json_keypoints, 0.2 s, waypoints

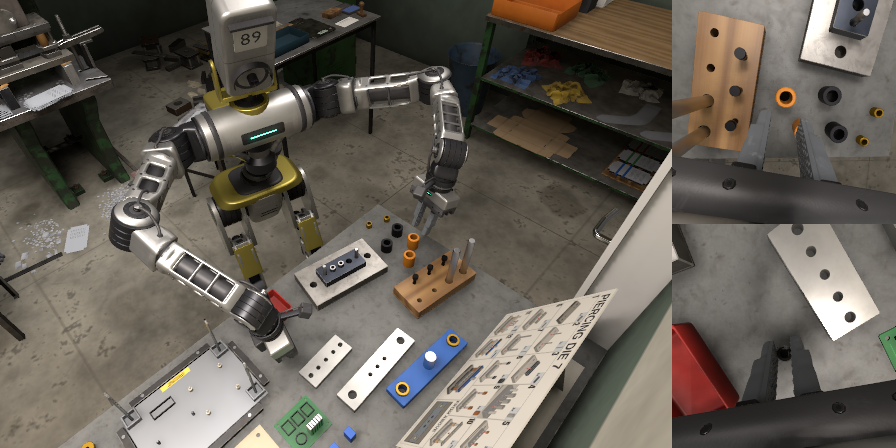R 555 -166 36, 1 26 -96, 100 -4 0, 15. L 480 246 142, 1 -26 -97, -100 -6 0, 27. Base. Camera 1025 -283 935, -61 32 -73, 50 87 -3
{"right": {"points": [553.4, -198.2, 151.7, 537.6, -165.9, 35.9, 572.2, -167.1, 36.0]}, "left": {"points": [478.1, 277.2, 257.8, 456.2, 244.5, 142.0, 503.1, 247.2, 141.9]}, "base": [0.0, 0.0, 0.000]}

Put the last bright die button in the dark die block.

{"right": {"points": [552.5, -196.3, 152.7, 540.8, -164.1, 36.9, 567.5, -165.1, 37.0]}}
